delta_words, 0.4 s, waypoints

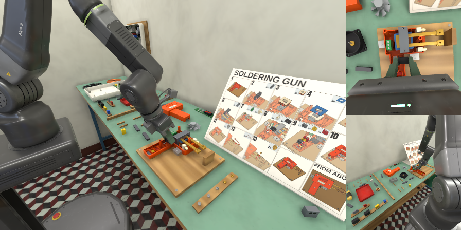R -35 338 464, 30 93 23, 61 0 -79, 27. Base. Camera 402, -3 47 88, 100 5 0

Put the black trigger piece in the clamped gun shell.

R down 11 close 27
